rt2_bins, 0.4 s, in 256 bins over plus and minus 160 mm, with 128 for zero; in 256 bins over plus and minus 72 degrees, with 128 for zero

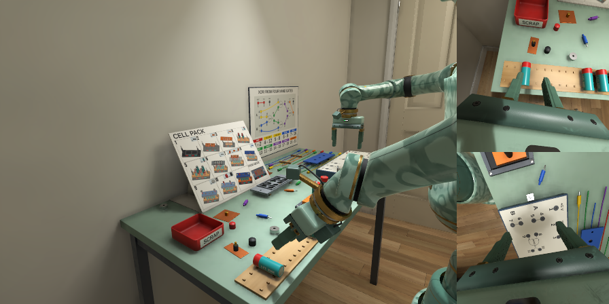R 422 -302 155, 0 0 -100, 99 -12 0, 92. L 408 394 87, 64 -9 -76, -22 -97 -7, 39. Base. Camera 223 840 388, 57 -79 -22, -82 -57 -5

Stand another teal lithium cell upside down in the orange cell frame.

0 128 128 128 128 128 128 43 128 141 114 122 130 137 165 128 128 128
